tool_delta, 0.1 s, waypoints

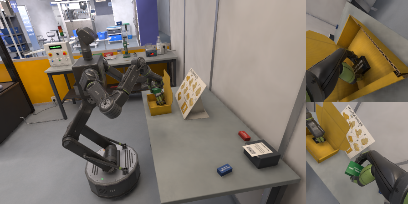R -19 454 1018, 0 100 0, 88 0 48, 39, tips 15 18 124, 23 73 125, 6 72 125, -10 42 56, -22 42 51. L 13 728 1358, 34 94 5, -16 1 99, 44, tips 16 -18 124, 24 -77 125, 6 -76 126, -10 -43 55, -22 -42 50. Base. Camera 1530, -4 47 88, 100 8 0

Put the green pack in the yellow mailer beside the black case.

R500500500500500500486t504538487i498480495m499481492r500500500l501498501 L502501505500500500485t500470492i499513498m500516495r500500500l500500500 B500500500
